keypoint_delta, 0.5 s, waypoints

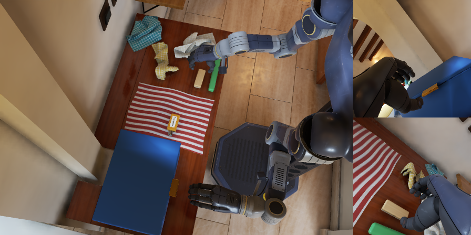R 124 1121 671, 1 100 1, -96 0 29, 57, tips 15 11 124, 21 82 126, 4 82 125, -13 83 122, -27 85 109. L 92 1031 154, -75 64 17, 63 77 -15, 50, tips 15 -14 124, 21 -79 126, 4 -80 125, -12 -80 122, -27 -82 109. Base. Camera 1233, 2 93 37, 100 -2 0

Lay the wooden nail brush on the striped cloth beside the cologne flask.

R500514500493500502507500498t500505500i500498500m500498500r501498500l500498500 L500500500503503499497497501t500500500i500500500m499500500r500500500l500500501 B500500500
